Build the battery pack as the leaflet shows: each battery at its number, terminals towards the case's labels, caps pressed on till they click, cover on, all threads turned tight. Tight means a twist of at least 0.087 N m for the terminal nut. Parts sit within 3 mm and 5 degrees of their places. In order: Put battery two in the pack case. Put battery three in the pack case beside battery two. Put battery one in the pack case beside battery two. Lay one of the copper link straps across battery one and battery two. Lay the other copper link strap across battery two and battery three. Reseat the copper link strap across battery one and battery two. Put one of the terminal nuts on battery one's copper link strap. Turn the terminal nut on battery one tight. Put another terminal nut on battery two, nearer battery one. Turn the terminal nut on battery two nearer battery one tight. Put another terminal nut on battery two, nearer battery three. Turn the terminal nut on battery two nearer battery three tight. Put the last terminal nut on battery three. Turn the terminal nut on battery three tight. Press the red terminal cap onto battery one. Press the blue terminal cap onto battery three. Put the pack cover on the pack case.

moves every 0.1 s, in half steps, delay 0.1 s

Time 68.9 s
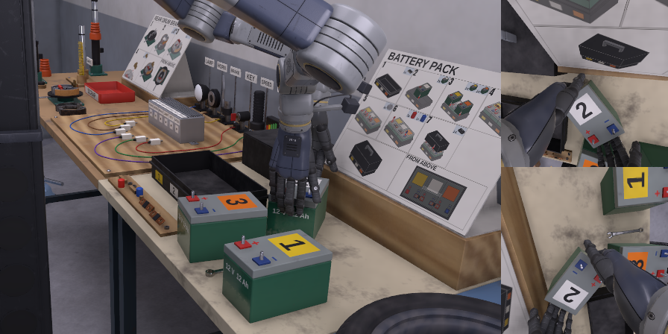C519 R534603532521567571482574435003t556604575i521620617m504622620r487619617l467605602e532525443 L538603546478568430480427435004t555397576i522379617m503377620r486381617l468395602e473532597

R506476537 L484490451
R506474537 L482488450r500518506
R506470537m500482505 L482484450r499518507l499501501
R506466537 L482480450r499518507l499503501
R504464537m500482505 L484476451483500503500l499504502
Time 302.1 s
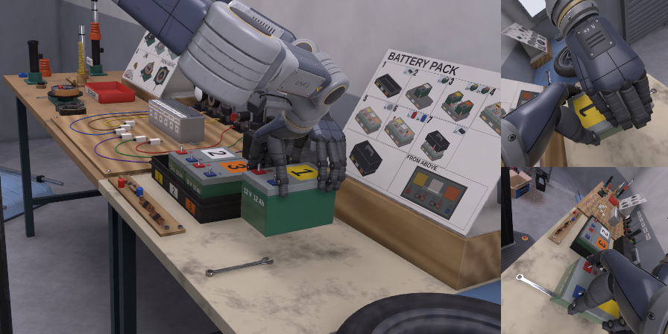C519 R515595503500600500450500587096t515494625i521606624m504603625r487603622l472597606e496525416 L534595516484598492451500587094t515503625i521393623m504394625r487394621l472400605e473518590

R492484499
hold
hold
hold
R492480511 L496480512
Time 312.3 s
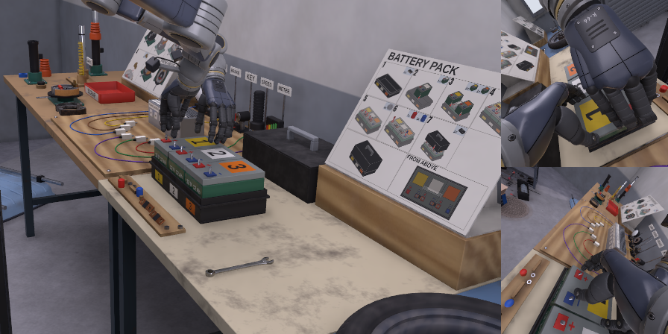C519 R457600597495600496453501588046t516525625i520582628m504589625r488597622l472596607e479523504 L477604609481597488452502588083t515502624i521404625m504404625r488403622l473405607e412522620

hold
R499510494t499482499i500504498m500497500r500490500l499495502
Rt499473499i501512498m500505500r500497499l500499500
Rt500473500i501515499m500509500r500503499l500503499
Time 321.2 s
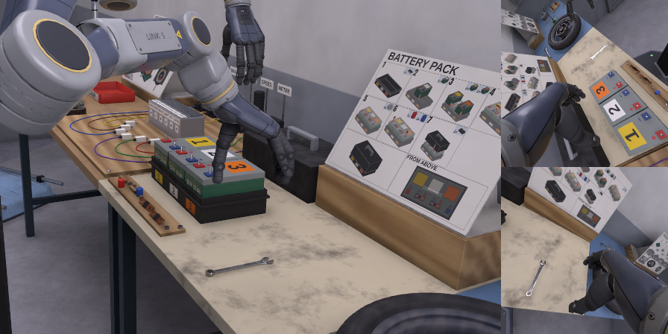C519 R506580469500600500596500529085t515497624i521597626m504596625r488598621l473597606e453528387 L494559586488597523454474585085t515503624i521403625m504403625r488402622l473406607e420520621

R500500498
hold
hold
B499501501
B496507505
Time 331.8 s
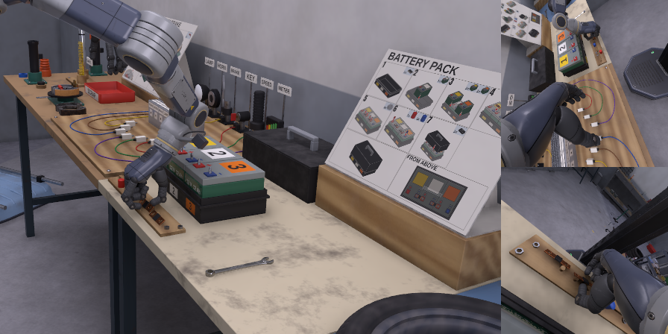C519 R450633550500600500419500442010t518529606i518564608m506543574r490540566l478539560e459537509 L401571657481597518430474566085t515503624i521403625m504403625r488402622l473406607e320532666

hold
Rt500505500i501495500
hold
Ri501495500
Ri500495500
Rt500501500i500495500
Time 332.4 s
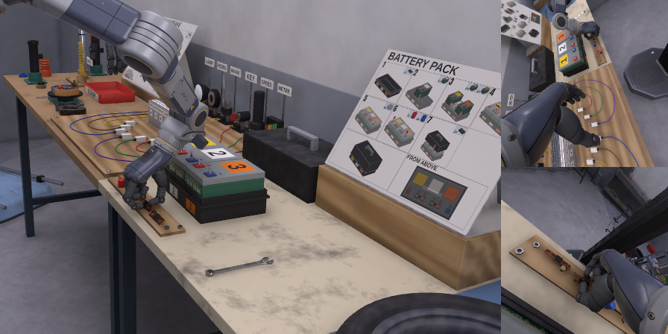C519 R450633550500600500419500442004t518533606i518560608m506543574r490540566l478539560e459537509 L401571657481597518430474566085t515503624i521403625m504403625r488402622l473406607e320532666

Rt500502500i500495500
Rt500503500i500501500
Rt500503500
Rt500503500
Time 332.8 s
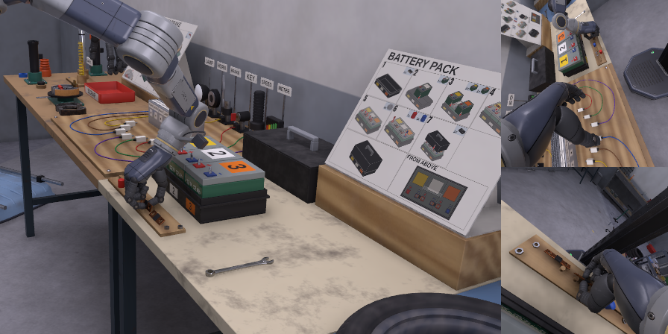C519 R450633550500600500419500442000t518535606i519556608m506543574r490540566l478539560e459537509 L401571657481597518430474566085t515503624i521403625m504403625r488402622l473406607e320532666

Rt500503500
Rt500503500
Rt500504500
hold
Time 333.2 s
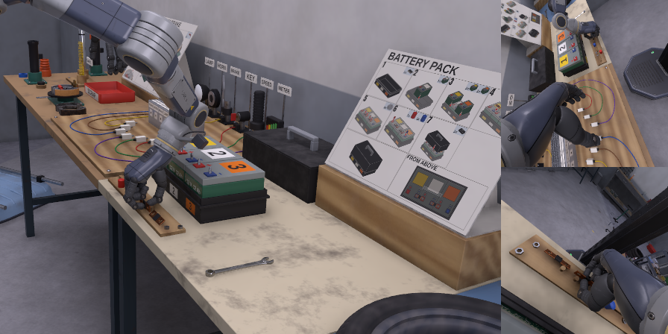C519 R450633550500600500419500442000t518539606i518558608m506543574r490540566l478539560e459537509 L401571657481597518430474566085t515503624i521403625m504403625r488402622l473406607e320532666

Rt500503500
Rt500499499i500498499r500500499
Rt500501498i501495498m500500497r500500497l501500498
R498494498
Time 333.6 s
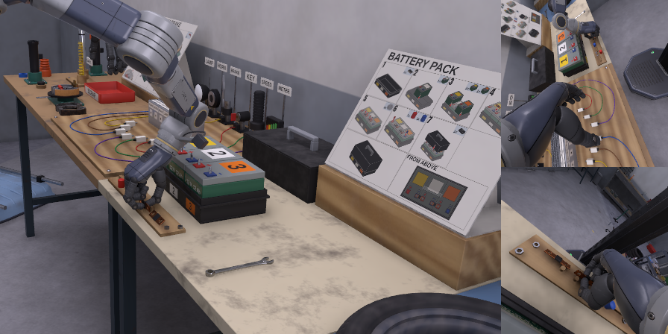C519 R450633550500600500419500442000t518541606i518558608m506543574r490540566l478539560e459537509 L401571657481597518430474566085t515503624i521403625m504403625r488402622l473406607e320532666

R498484498t500503499m500500497r500500497l501500497
R498474500502502500500i500498499m500500497r500500497l501500497e509482493
R500464500500508500500m500500497r500500497
R500448498500514500500m500500497r500500497l500500498
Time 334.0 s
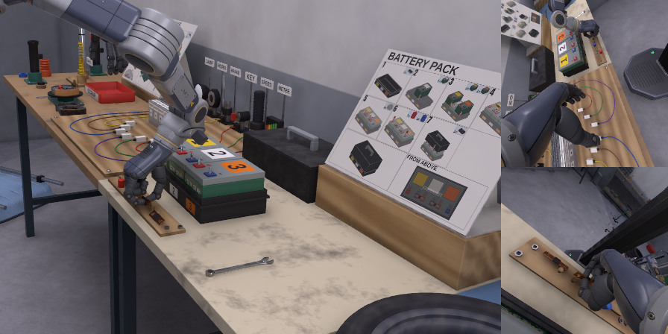C519 R450630550500600500418500442000t517541606i519556607m506543571r490540563l479539557e460535508 L401571657481597518430474566085t515503624i521403625m504403625r488402622l473406607e320532666

R500428498500522500500m500500497r500500497l500500498
R502414500500534500500e510460453
R505406505500546500500i501497499m500500497r500501498l500501498e506456448
R511418510500556500500e500468449
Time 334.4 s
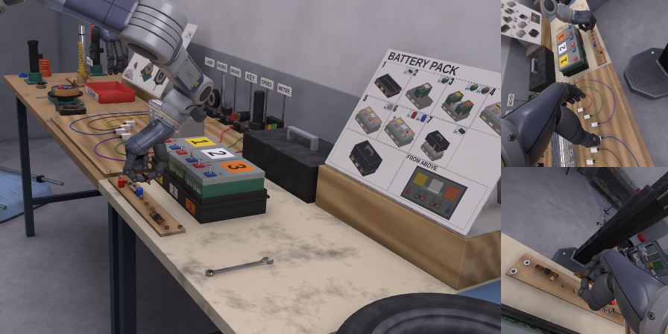C519 R450615550500600500410500457000t517541606i519556608m506544567r490540559l479539554e462528500 L401571657481597518430474566085t515503624i521403625m504403625r488402622l473406607e320532666

R520446515500566502500e493486454
R525472522502570502500t501503498m500501499r500501499l500501499e488502462
R528488525502572500500e485510465
R528496525500572500500e485512467
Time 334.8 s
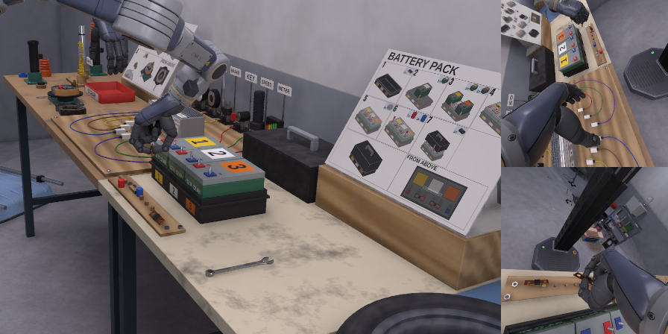C519 R454602554500600500400500504000t517541606i519556608m506544565r490541558l478541553e461523489 L401571657481597518430474566085t515503624i521403625m504403625r488402622l473406607e320532666

R528500525500572500500e485512469
R526500527500570500500e483512469
R526498527500570500500e483510469
R528498525500572500500e484504471
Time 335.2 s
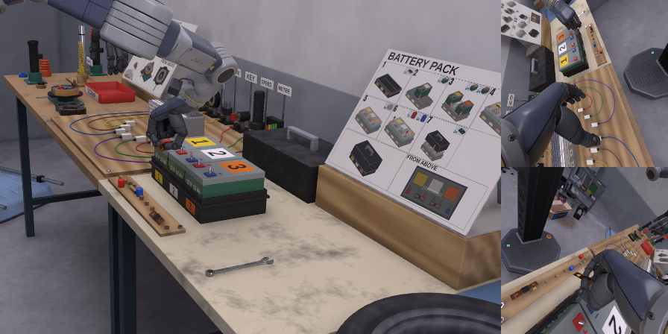C519 R461602561500600499421500561000t518541606i519556608m506545564r490541558l478541552e457526480 L401571657481597518430474566085t515503624i521403625m504403625r488402622l473406607e320532666

R528498525498572500500e489498478
R528500525496570499500e496490485
R526500527494570499500e505478495
R526498527492570501500e515462507
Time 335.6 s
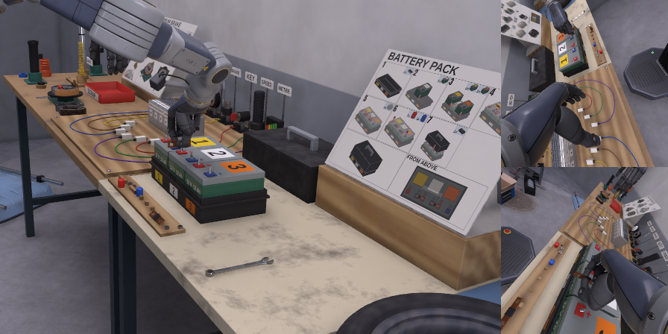C519 R467602566499600498458502591000t518541606i519556608m506545564r490541558l478541552e456525477 L401571656481597518430474566085t515503624i521403625m504403625r488402622l473406607e320532666

R526498527491570503500e523452520
R524500524489568502500e530440537
R522498524489564502500e529450547
R522498524489562502500e518484539
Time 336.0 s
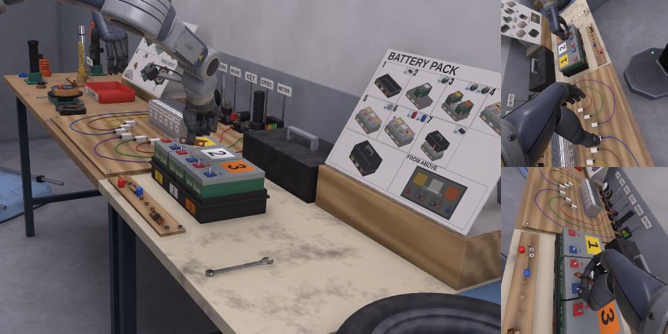C519 R474602572494599491515510598000t518541606i519556608m506545564r490541558l478541552e462512484 L401571657481597518430474566085t515503624i521403625m504403625r488402622l473406607e320532666

R524498524489566504500e507522530
R528498525489572504500e508526538
R531498523489572504500
R529502523487568506500
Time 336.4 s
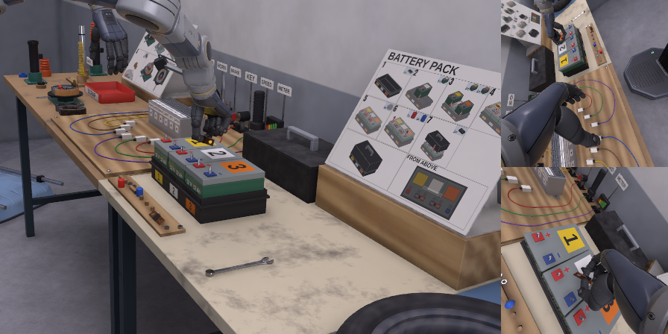C519 R479601577486598488555518582000t518541606i519556608m506545564r490541558l478541552e463515490 L401571657481597518430474566085t515503624i521403625m504403625r488402622l473406607e320532666

R521512518479556515500
R512520512476538524500
R501524506479520527500
R496522499486506522500
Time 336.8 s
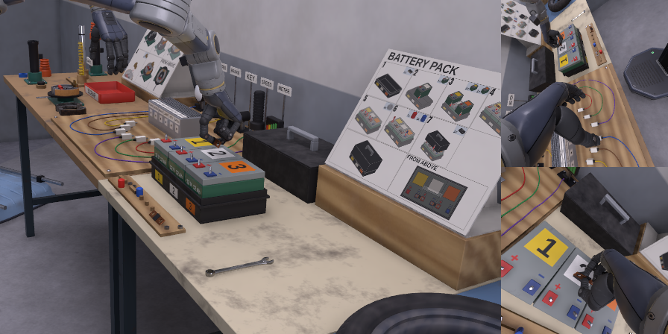C519 R483604581470594482580535549000t518541606i519556608m506545564r490541558l478541552e465519504 L401571657481597518430474566085t515503624i521403625m504403625r488402622l473406607e320532666

R497520495492500513500
R499516496
R498508498
R496508497
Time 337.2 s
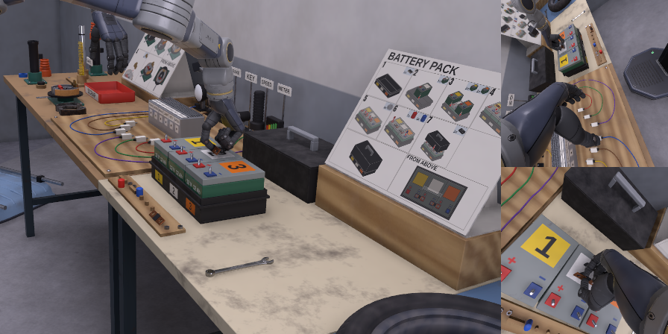C519 R483608581459588477577547544000t518540606i519555607m506545564r490541558l478541552e465522509 L401571657481597518430474566085t515503624i521403625m504403625r488402622l473406607e320532666

hold
hold
Rt501503499i500499499r500501500
Rt500501500i500500499r500501500
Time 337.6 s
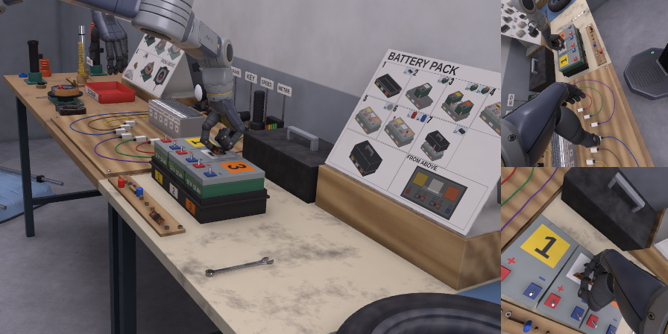C519 R483608581460589477577546544000t518540606i519555607m506545564r490541558l478541552e465522509 L401571657481597518430474566085t515503624i521403625m504403625r488402622l473406607e320532666

Rt500499500i500501500r500499500
Rt500498500i500503501r500499500
Rt500497500i500505501
Rt500496500i499507501
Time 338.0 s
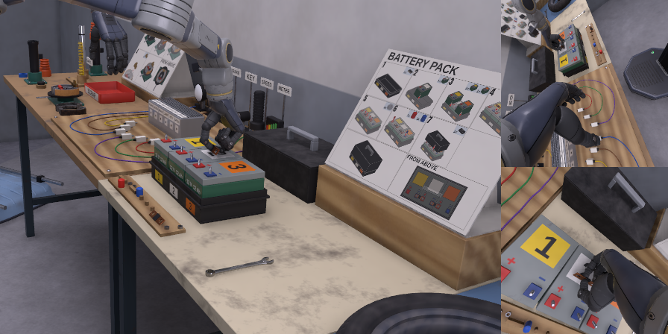C519 R483608581460589477577546544000t518538606i519554606m506545564r490541558l478541552e465522509 L401571657481597518430474566085t515503624i521403625m504403625r488402622l473406607e320532666

Rt500491501i498512502m500499505r500500503l500499502
Rt500493501i498514503m500500506r500499504l501497503
Rt500496500i497515503m500499504l501498505
Ri497514504m500500502r499501504
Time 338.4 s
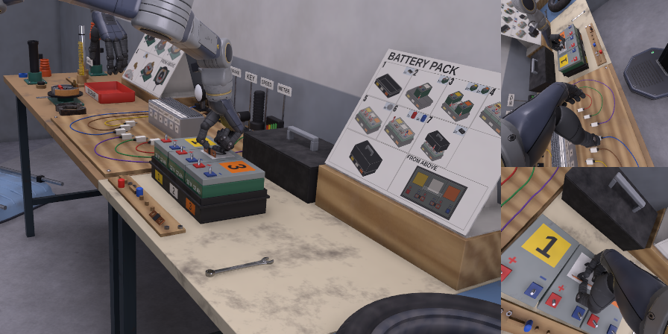C519 R482608581460589477577546544006t518530607i519558605m506544568r490541560l478540554e465522509 L401571657481597518430474566085t515503624i521403625m504403625r488402622l473406607e320532666

Ri497514504m500500502r500500504l500500503
Ri497513505r500501503l500500503
Ri497513505m500500502r500500502l500500502
Ri497513505m500500502r500500502
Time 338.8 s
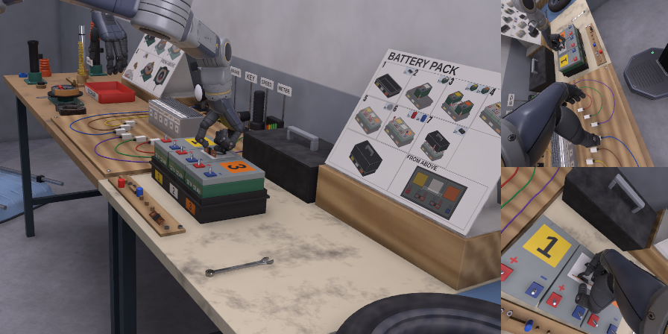C519 R482607582460589477577546544009t518530606i518563606m506544571r490541565l479539559e465522509 L401571657481597518430474566085t515503624i521403625m504403625r488402622l473406607e320532666

Ri497513505m500500502
R503510496t500496500i497517504m500500502
R506506499i497518504e501496508
R510500500500500502500i497518503
R509496497503500494500
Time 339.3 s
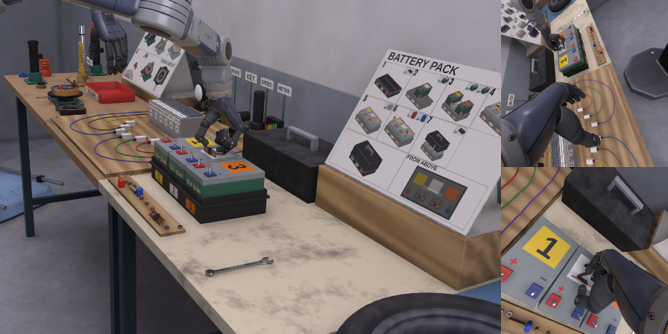C519 R483607582461589478577545545016t518526606i517570608m507544574r490540566l479539559e465521510 L401571657481597518430474566085t515503624i521403625m504403625r488402622l473406607e320532666

R505492497509500485500
R499486494515500472500i499503501
R493482493520500465500i500495500
R489480494522500463500i502488498
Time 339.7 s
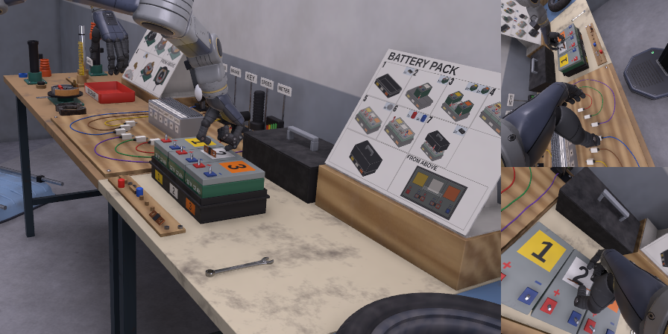C519 R485605582475596486583528548022t518526606i515581610m507544574r490540566l479539559e465519505 L402571657481597518430474566085t515503624i521403625m504403625r488402622l473406607e320532666

R491482494520500465500i502489498e494502465
R494488497514500474500i501492498e494506475
R496494499509500483500e494512485
R498496500506500491500
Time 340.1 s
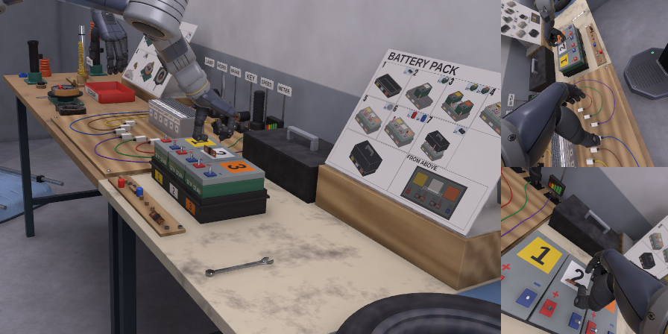C519 R484602582498600499587503550015t518526606i517569608m507544574r490540566l479539559e464519496 L401571657481597518430474566085t515503624i521403625m504403625r488402622l473406607e320532666

hold
hold
R498502498
R498512498500496500500
R498524498500490500500
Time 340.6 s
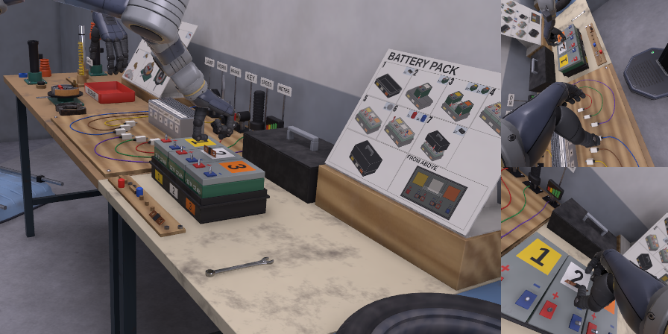C519 R484602582500600500587500550015t518526606i517568608m507544574r490540566l479539559e464520495 L401571657481597518430474566085t515503624i521403625m504403625r488402622l473406607e320532666

R501530496500488502500
R504528499500490502500e501502506
R510516504500494500500
R511502508
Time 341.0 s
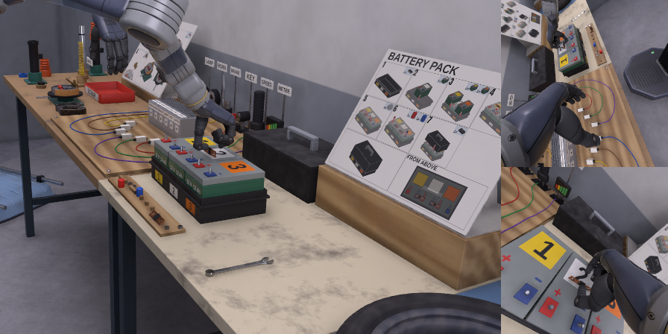C519 R485608582499600500583501556015t518526606i517568608m507544574r490540566l479539559e463522495 L401571657481597518430474566085t515503624i521403625m504403625r488402622l473406607e320532666

R506486503
R498472498
R493468493
R493472493
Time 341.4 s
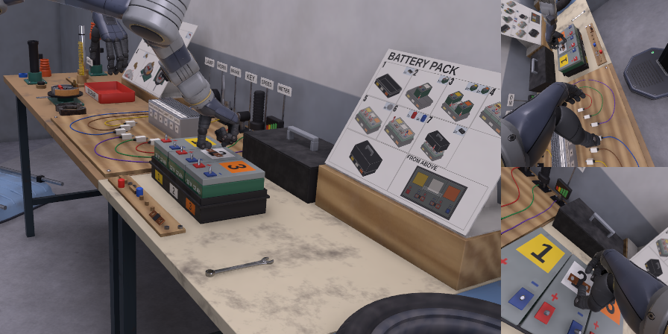C519 R486604583500600500582500557015t518526606i517568608m507544574r490540566l479539559e464519495 L401571657481597518430474566085t515503624i521403625m504403625r488402622l473406607e320532666

R494484497
hold
hold
hold
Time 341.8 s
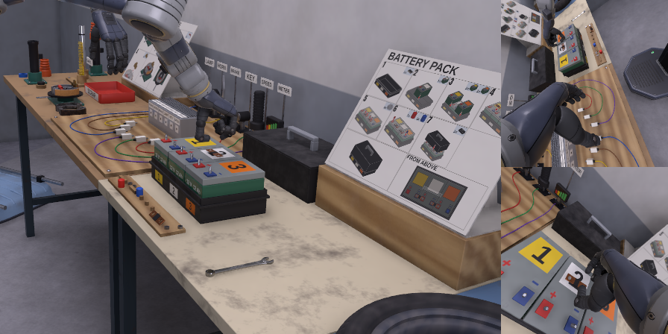C519 R485602582500600500582500557015t518526606i517568608m507544574r490540566l479539559e464518494 L401571657481597518430474566085t515503624i521403625m504403625r488402622l473406607e320532666

R500514498500502500500
R500528498500504498500e498518512
R500532500500504498500
R500528500
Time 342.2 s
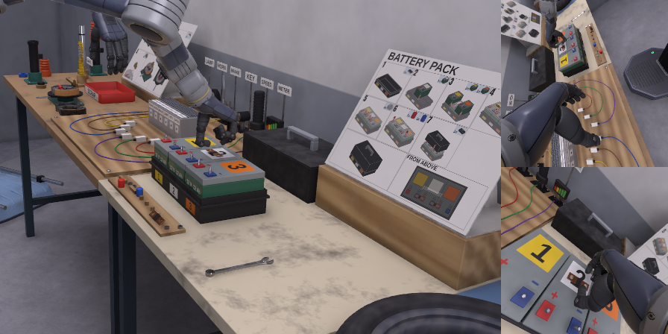C519 R486606582500600500583500555015t518526606i517568608m507544574r490540566l479539559e464520495 L401571657481597518430474566085t515503624i521403625m504403625r488402622l473406607e320532666

R500526498500502500500
R498520498
R498510498
Rt500500499
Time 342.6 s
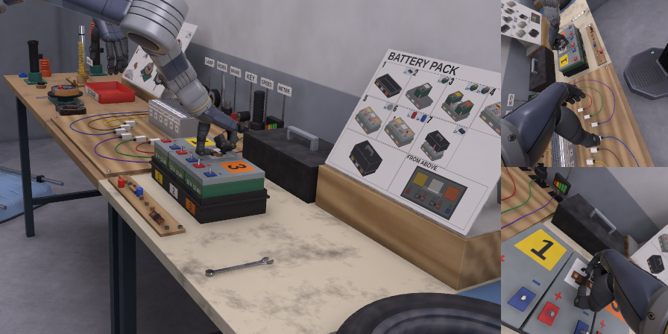C519 R486610583500600500584500555015t518526606i517568607m507544574r490540566l479539559e463524497 L401571657481597518430474566085t515503624i521403625m504403625r488402622l473406607e320532666

Rt499497500
Rt500501499i501496499m500500499r500500498l500500499
Rt500506499i501492498m500500497r500500497l501500497
Rt500506499i501493498
Rm500500497r500500497
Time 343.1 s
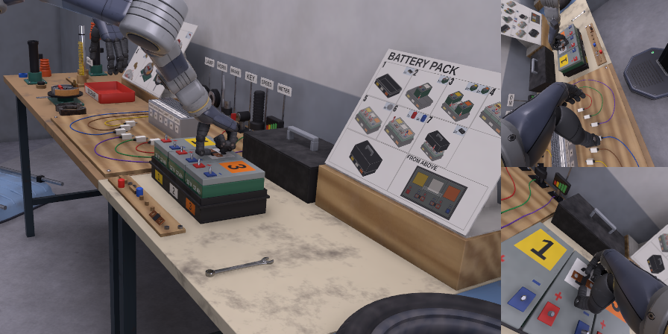C519 R486611583500600500584500554013t517527605i518564606m507544573r490540565l479539558e463525497 L401571657481597518430474566085t515503624i521403625m504403625r488402622l473406607e320532666

R498492498t500503500i500498500m500500497r500500497l501501497
R498480498m500500497
R498466498i500499501m500500497r500500497
R492460499i500497501m500500497r500500497l500500498e508470499
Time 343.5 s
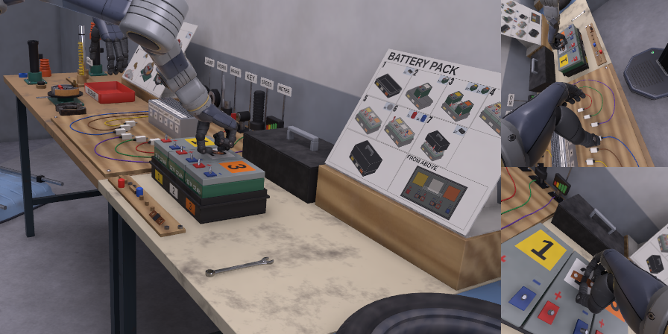C519 R486609583500600500584500555006t517531605i518560606m507544569r491540561l480540555e463524496 L401571657481597518430474566085t515503624i521403625m504403625r488402622l473406607e320532666

R461464504500502500500t500502500m500500497
R426476508500504500500t501502500i501496499r499501498l500501499
R412488508500506500500t501503499i501496498m500501498l500501499
R416498508500506500500i501495498e498522522
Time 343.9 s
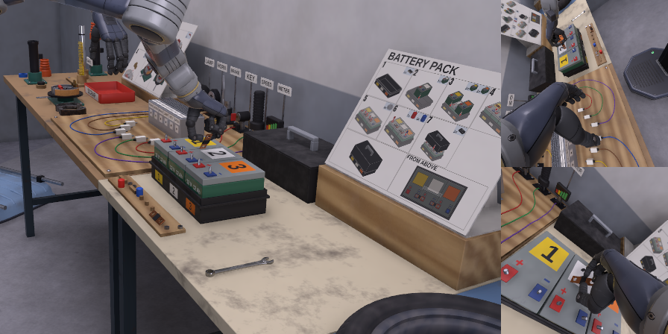C519 R478602583500600500585500553005t517532606i518560608m507544565r490540559l479540553e464521496 L401571657481597518430474566085t515503624i521403625m504403625r488402622l473406607e320532666

R440506506r500501499l500501500
R465512502500502500500t499503499
R484510499
hold
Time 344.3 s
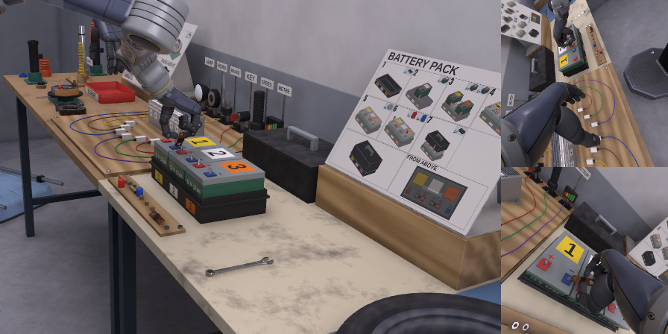C519 R464603585500600500586500550005t518532606i518560608m507545564r490542558l479541552e463526499 L401571657481597518430474566085t515503624i521403625m504403625r488402622l473406607e320532666

hold
hold
R506498503
R517498509
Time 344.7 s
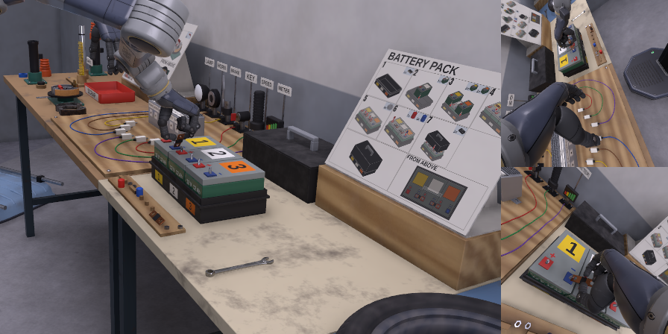C519 R464603585500600500586500550005t517532607i518560608m507545564r490542558l479541552e463526499 L401571657481597518430474566085t515503624i521403625m504403625r488402622l473406607e320532666

R523498510
R525496508
R526498500500500500500
R530500493e503488496
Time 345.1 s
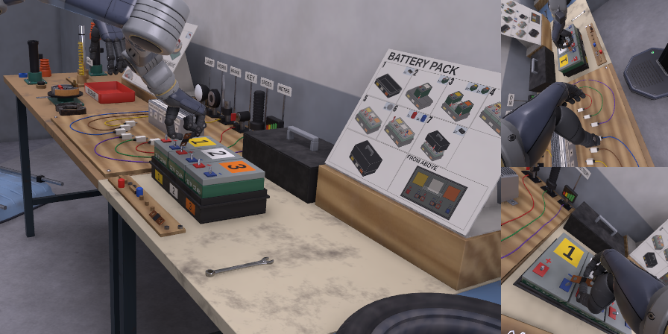C519 R468603587500600500586500550005t517532607i518560608m507545564r490542558l479541552e463526501 L401571657481597518430474566085t515503624i521403625m504403625r488402622l473406607e320532666

R531500487e503484492
R529500484500500500500e502488490
R529502484
R531502485
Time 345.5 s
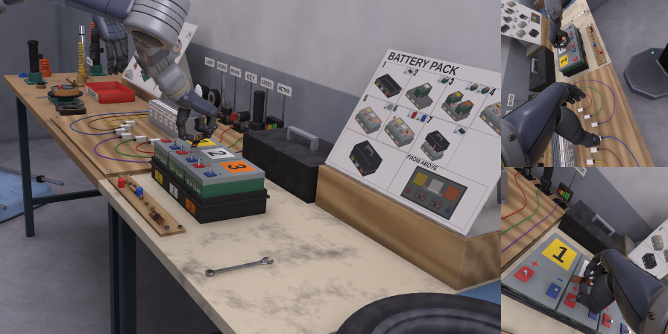C519 R476603585500600500586500550005t517532607i518560608m507545564r490542558l479541552e464523498 L401571657481597518430474566085t515503624i521403625m504403625r488402622l473406607e320532666

R531500485
R529502486
R520506489
R511512492
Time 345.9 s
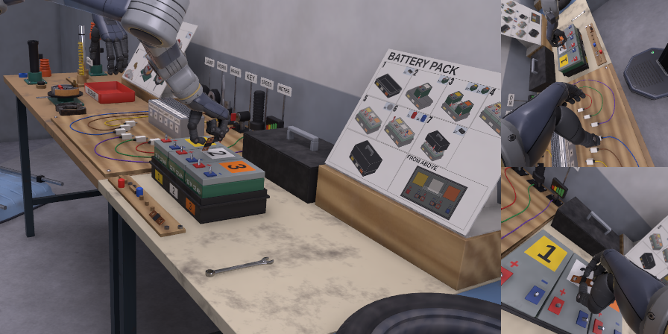C519 R482604582500600500586500550005t517532607i518560608m507545564r490542558l479541552e463522496 L401571657481597518430474566085t515503624i521403625m504403625r488402622l473406607e320532666

R505514495
R500516498
R500516498
R498516498
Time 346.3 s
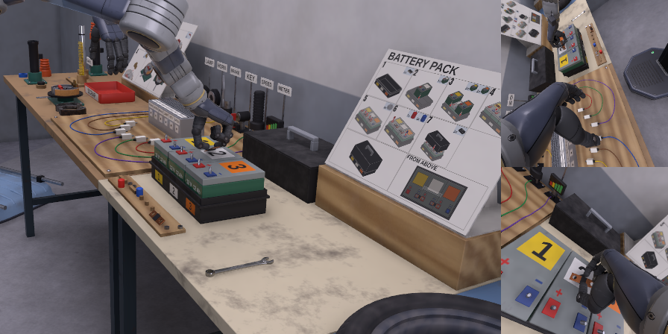C519 R484607581500600500586500550005t517532607i518560608m507545564r490542558l479541552e463524495 L401571657481597518430474566085t515503624i521403625m504403625r488402622l473406607e320532666

R498514500
R498512500e502500511
R498508498e503498509
Re499504504
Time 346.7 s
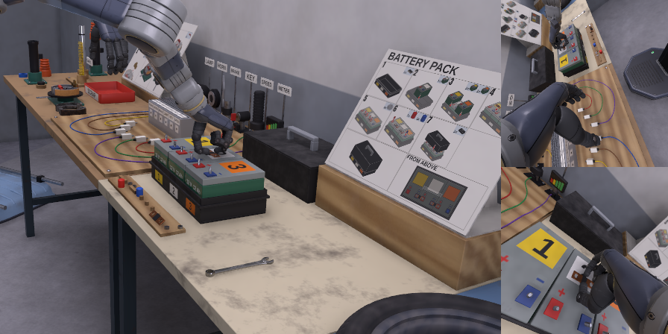C519 R484610582500600500586500550005t517532606i518560608m507545564r490542558l479541552e463525496 L401571657481597518430474566085t515503624i521403625m504403625r488402622l473406607e320532666

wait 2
Ri501493497r500501500
Rt501505498i501492496r500501499l500500499
Rt501506498m500500499
hold
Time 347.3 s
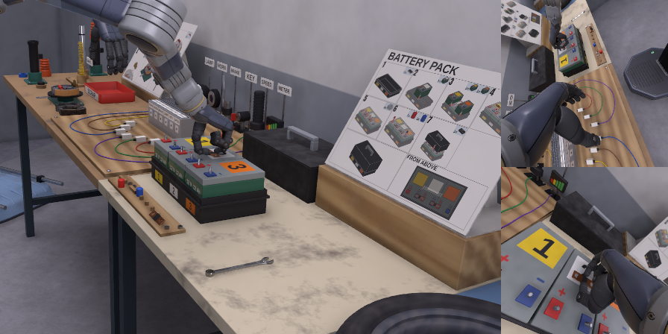C519 R484610582500600500586500550005t517532606i518560608m507545564r490543557l478541552e463525496 L401571657481597518430474566085t515503624i521403625m504403625r488402622l473406607e320532666

R498502498
R498496498
R498490498
R498484498
R498486498
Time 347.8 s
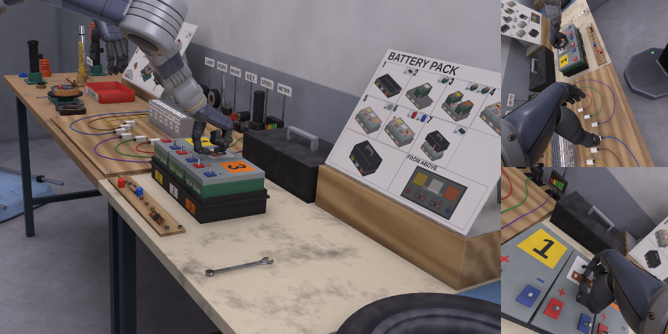C519 R484609582500600500586500550005t517532607i518559608m507545563r490543557l478541551e463524496 L401571657481597518430474566085t515503624i521403625m504403625r488402622l473406607e320532666

R498494498
hold
hold
R494490499
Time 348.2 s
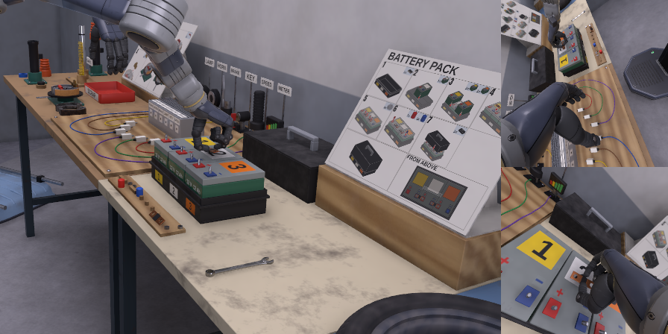C519 R484608582500600500586500550005t517532607i518559607m507545563r490543557l478541551e463524496 L401571657481597518430474566085t515503624i521403625m504403625r488402622l473406607e320532666

R490482500
R486478502
R481478503
R473482504
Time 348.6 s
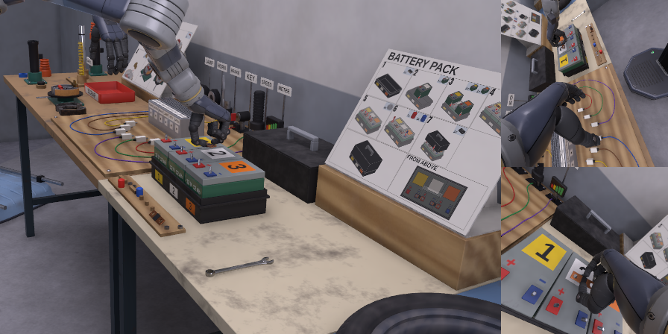C519 R482604582500600500586500550005t517532607i518559607m507545563r490543557l478541551e463523495 L401571657481597518430474566085t515503624i521403625m504403625r488402622l473406607e320532666

R467490505e503496509
R463496506
R461498506
R461500506
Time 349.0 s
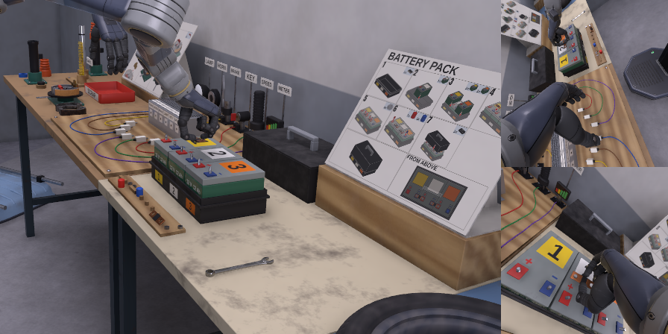C519 R475602583500600500586500550005t517532607i518559607m507545563r490543557l478541551e463522496 L401571657481597518430474566085t515503624i521403625m504403625r488402622l473406607e320532666

R463500506
R463500504
R469500505500498500500
R475500502
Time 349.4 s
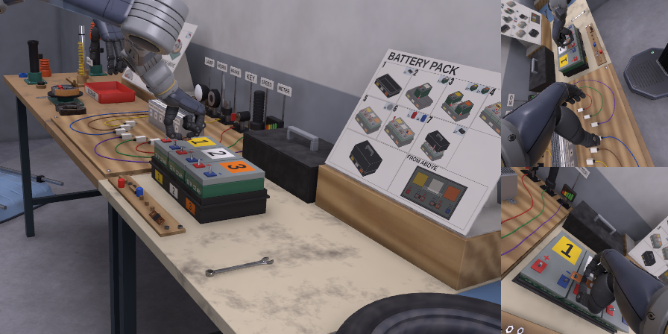C519 R467602585500600500586500551005t517532608i518559607m507545563r490543557l478541551e463525498 L401571657481597518430474566085t515503624i521403625m504403625r488402622l473406607e320532666

R482500501e502500511
R490500500
hold
hold
